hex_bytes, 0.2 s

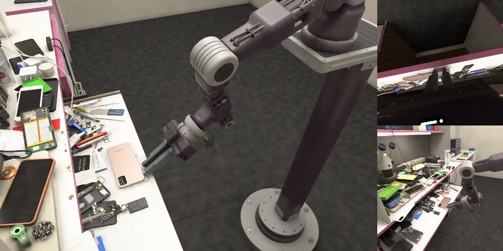R -112 660 522, -74 59 -33, 41 1 -91, 14. Camera 1310, 0 69 73, 100 0 0

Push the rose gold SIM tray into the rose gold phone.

7D2803834800800800E9C
